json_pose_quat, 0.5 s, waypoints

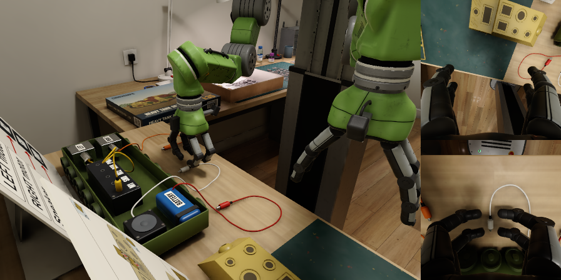R 407 -11 25, 0 0 -100, -12 99 0, 24, tips 18 -22 130, 18 19 130, -18 19 130, -18 -19 130. L 364 383 168, 0 0 -100, 31 -95 0, 126, tips 18 74 147, 18 -74 147, -18 -74 147, -18 74 147. Base. Camera 721 554 420, -49 -74 -46, -83 55 0
{"right": {"position": [0.407, -0.011, 0.025], "rotation": [0.000, 0.058, -0.998, 0.002], "gripper": 0.024, "thumb": [0.018, -0.022, 0.130], "index": [0.018, 0.019, 0.130], "middle": [-0.018, 0.019, 0.130], "ring": [-0.018, -0.019, 0.130]}, "left": {"position": [0.364, 0.383, 0.168], "rotation": [0.001, -0.988, -0.156, 0.001], "gripper": 0.126, "thumb": [0.018, 0.074, 0.147], "index": [0.018, -0.074, 0.147], "middle": [-0.018, -0.074, 0.147], "ring": [-0.018, 0.074, 0.147]}, "base": [0.000, 0.000, 0.000]}

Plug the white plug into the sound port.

{"right": {"position": [0.402, -0.012, -0.006], "thumb": [0.018, -0.020, 0.131], "index": [0.018, 0.020, 0.130], "middle": [-0.018, 0.020, 0.130], "ring": [-0.018, -0.020, 0.130]}, "left": {"position": [0.365, 0.383, 0.168]}}
